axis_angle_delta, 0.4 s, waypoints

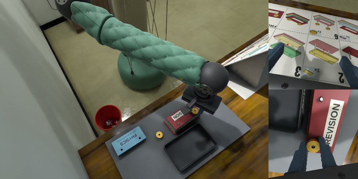R 875 -263 68, 0 0 -100, -91 -42 0, 23. L 806 194 245, 0 0 -100, 0 100 0, 110. Base. Camera 1019 -542 654, -51 20 -84, 50 86 -10

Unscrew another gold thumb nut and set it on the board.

right position: 0.0 0.0 -0.2; rotation: 0.00 0.00 1.00 34.8; gripper: 3.8
left position: 0.0 0.0 0.0; rotation: 0.13 -0.98 0.12 0.1
base: 0.0 0.1 0.0
